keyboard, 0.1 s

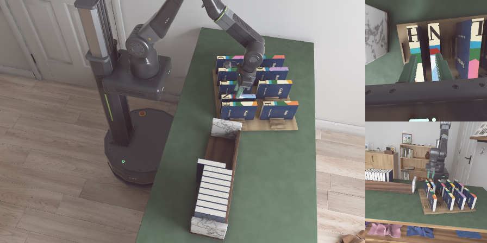R 245 1108 1006, -18 98 -1, 0 1 100, 33. Base. Camera 1281, 0 80 60, 100 0 0

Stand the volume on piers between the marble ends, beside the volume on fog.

> d6 r1 w5 j1
